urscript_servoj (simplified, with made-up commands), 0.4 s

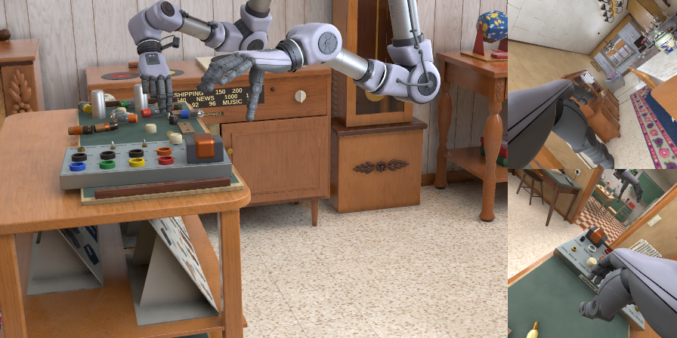R joints -3 29 119 64 -94 -58, 374 -271 125, 1 0 -100, 17 99 0, 43, tips 15 18 125, 23 76 125, 5 76 125, -11 40 66, -27 37 59. L joints -17 4 135 0 -45 0, 455 281 250, 59 3 -80, -80 5 -59, 96, tips 15 12 123, 26 -105 124, 5 -106 125, -16 -106 122, -40 -102 103. Torso joints 609. Base. Camera 1085 1566 573, -45 -84 -31, -88 48 -2
right: servoj([-0.0563, 0.5003, 2.0796, 1.1235, -1.6319, -1.0153])
right: rq_move(140)
right: set_thumb([0.015, 0.018, 0.125])
right: set_index([0.023, 0.076, 0.125])
right: set_middle([0.005, 0.076, 0.125])
right: set_ring([-0.011, 0.040, 0.066])
right: set_little([-0.027, 0.037, 0.059])
left: servoj([-0.3006, 0.0646, 2.3593, 0.0019, -0.7767, 0.0018])
left: rq_move(0)
left: set_thumb([0.015, 0.012, 0.123])
left: set_index([0.026, -0.105, 0.124])
left: set_middle([0.005, -0.106, 0.125])
left: set_ring([-0.016, -0.106, 0.122])
left: set_little([-0.040, -0.102, 0.103])
set_torso([0.609])
set_base([0.000, 0.000, 0.0000])

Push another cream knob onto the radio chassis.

right: servoj([-0.0639, 0.8239, 1.8377, 1.4673, -1.5686, -1.3758])
right: rq_move(141)
right: set_ring([-0.012, 0.040, 0.065])
right: set_little([-0.027, 0.038, 0.060])
left: servoj([-0.2994, 0.0629, 2.3584, -0.0019, -0.7770, 0.0006])
